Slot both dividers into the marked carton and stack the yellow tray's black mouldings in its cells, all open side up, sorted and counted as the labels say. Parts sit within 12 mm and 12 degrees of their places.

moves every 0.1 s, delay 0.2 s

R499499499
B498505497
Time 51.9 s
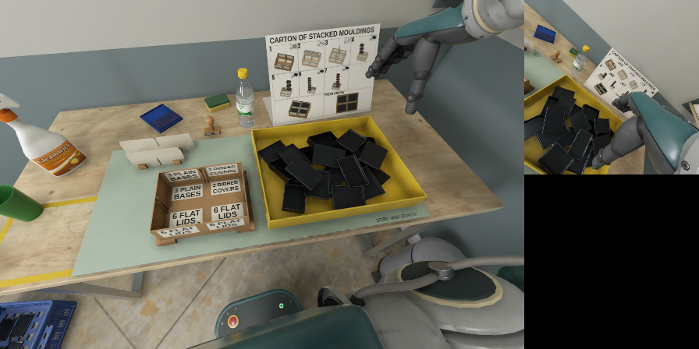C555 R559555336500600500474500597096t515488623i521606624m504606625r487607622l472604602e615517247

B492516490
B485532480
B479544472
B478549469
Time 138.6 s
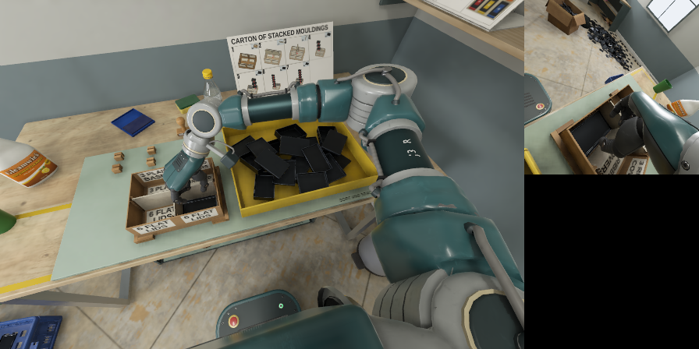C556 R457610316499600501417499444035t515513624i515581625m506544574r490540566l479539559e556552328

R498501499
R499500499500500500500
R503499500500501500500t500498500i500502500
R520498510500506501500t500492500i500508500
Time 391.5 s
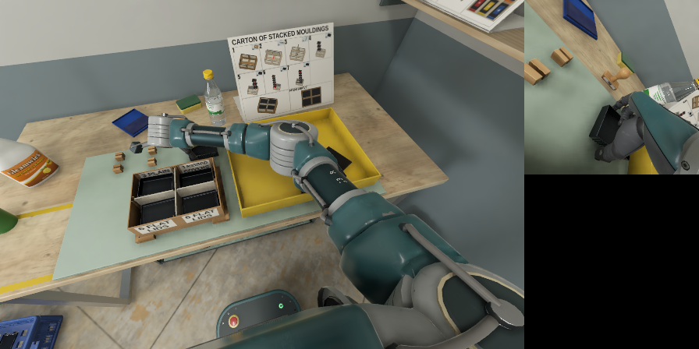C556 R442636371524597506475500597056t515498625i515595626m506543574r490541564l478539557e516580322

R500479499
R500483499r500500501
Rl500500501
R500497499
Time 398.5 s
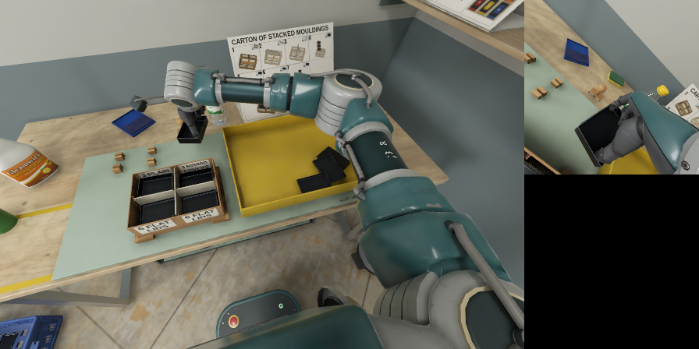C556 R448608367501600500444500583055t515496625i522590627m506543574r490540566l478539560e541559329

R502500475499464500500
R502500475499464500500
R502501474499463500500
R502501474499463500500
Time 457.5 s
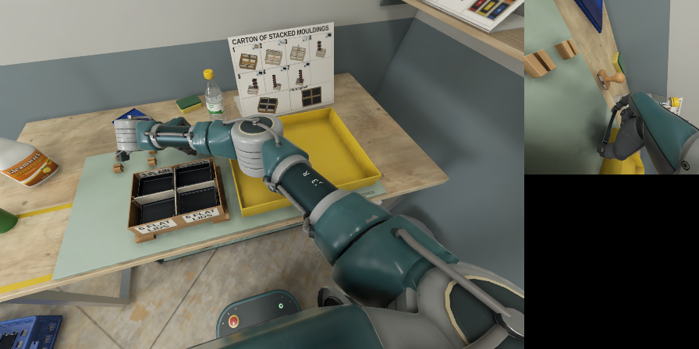C556 R440633371547588512474500597043t515508624i515587625m506545563r490543556l478542551e502575318

R503511500495500518500e529510508
R502504499498500508500
R499500498
hold
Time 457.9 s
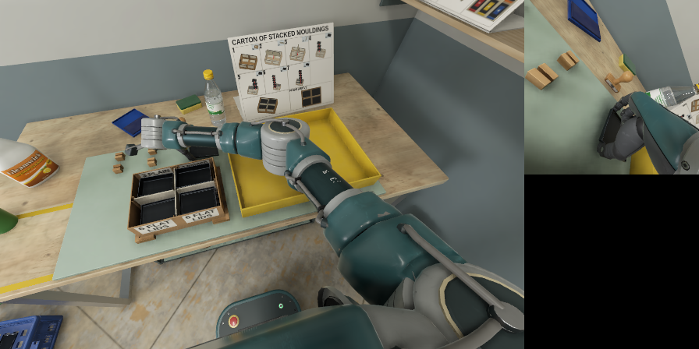C556 R439638371524597506475500597043t515508624i515588625m506545563r490543556l478542551e513579321

hold
Rt500507500i500493500
Rt499500500i500500501
Rt500499500i500501500
Rt500498500i500501500
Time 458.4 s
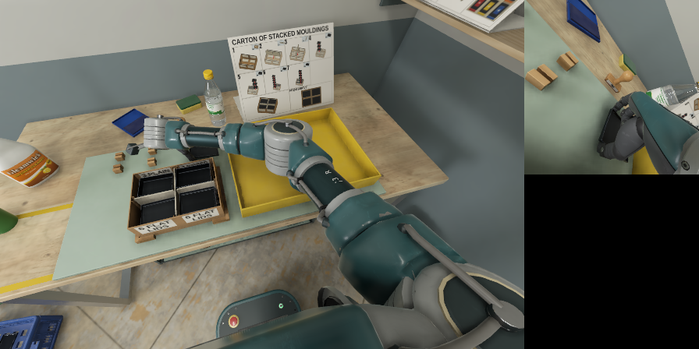C556 R439638371524597506475500597044t515508624i515588625m506545563r490543556l478542551e514579321

Rt500498500i500502500
Rt500497500i500503500
Rt500492500i500506500m500499504r500498503l500499501
Rt500493500i500504500m500500506r500497504l501497503
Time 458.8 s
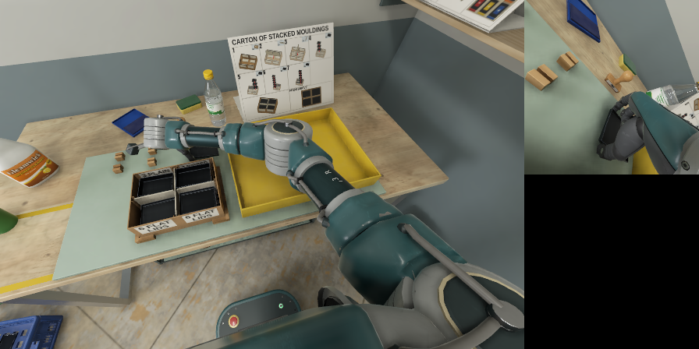C556 R439638371524597506475500597048t515505624i515591626m506545563r490543556l478542551e514579321

Rm500500507r500498507l501498505
Rm500500506
Rm500499505r500499503l500500502
Rr500500502l500500502
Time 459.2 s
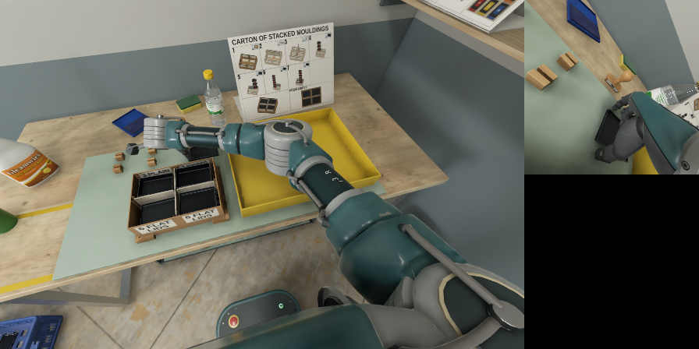C556 R439638371524597506475500597056t515499624i515595625m506544569r490540561l479539555e514579321

R500493499m500500502r500500502
R500481499r500500502
R500477499r500500502l500500502
R500486499
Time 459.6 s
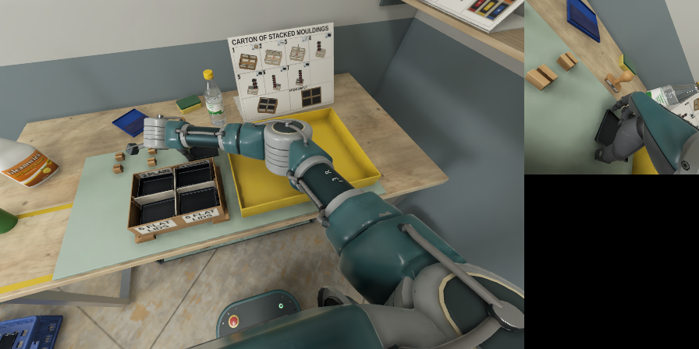C556 R439636371524597507475500597056t515498624i515595626m506543574r490540564l478539558e514578322

R500496499
hold
hold
R502487500502511503500t500506500i500495500l501500500
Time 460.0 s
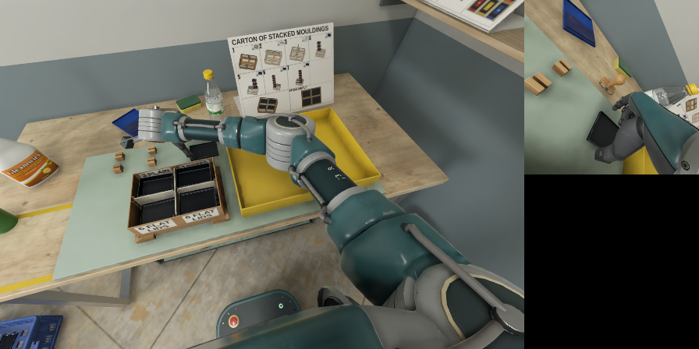C556 R439631371524597506475500597056t515498624i515595626m506544574r490540566l478539559e514577322

R505476500504522506500t500511500i500489500
R507478500504529508500t500511500i500489500
R509490500503531508500t501509500i501492500r500500499e489493498
R510498501503532508500t500501500i500499500r500500501e488491498
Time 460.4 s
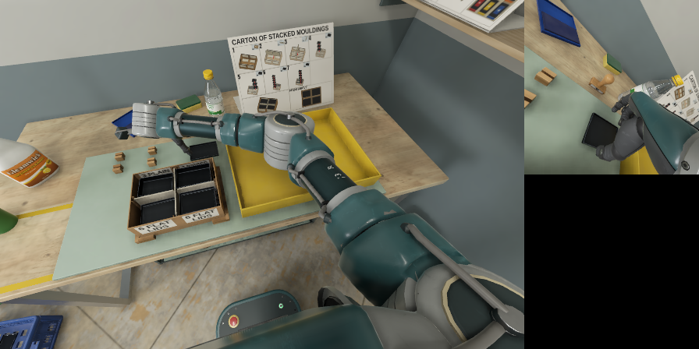C556 R441625371518598505499495600042t515507624i515586626m506544574r490540566l479539559e512576322

R511498502503532508500t500504500i500496500r500499500e488490498
R511499501502532507500t499500500i499500500r500500501e486492496
R511499501501532507500i500500499e485491496
R510499501500531507500i500502500e486493495
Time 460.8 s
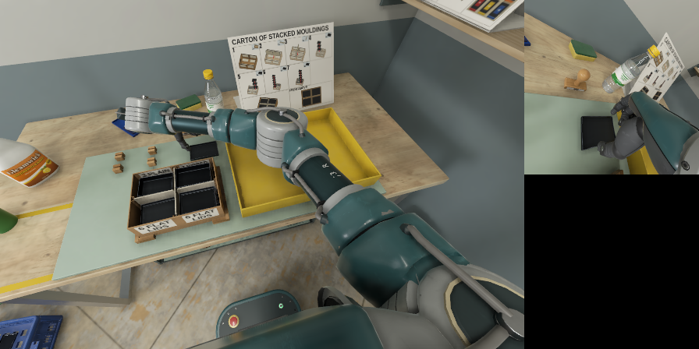C556 R445624372508600502548495587036t515512624i515582626m506544574r490540566l479539559e508572321

R510499501500529507500t500499500e486493496
R507500500500519504500r500500499e491494497
R503499499500508501500
hold
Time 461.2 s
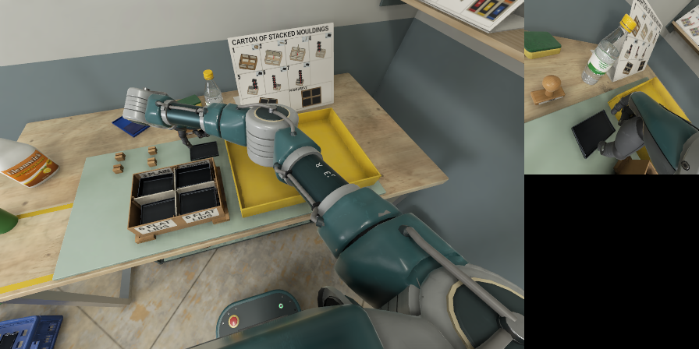C556 R448625372500600500574500567038t515511624i515584626m506544574r490540566l479539559e504569320

R500499499
hold
R499506499500500500500
R499517499
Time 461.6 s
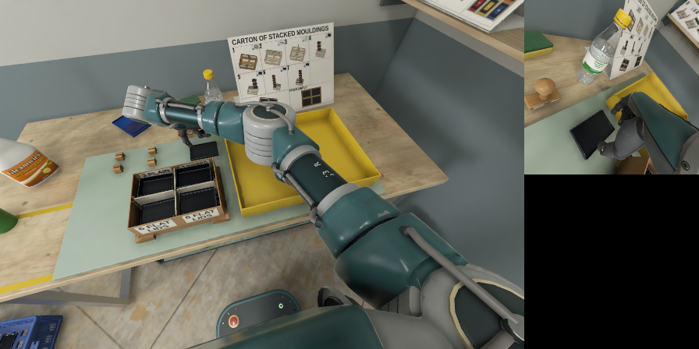C556 R448624372500600500575500566038t515511624i515584626m506544574r490540566l479539559e504569320

R499527499
R499530499
R500524499
R500516499
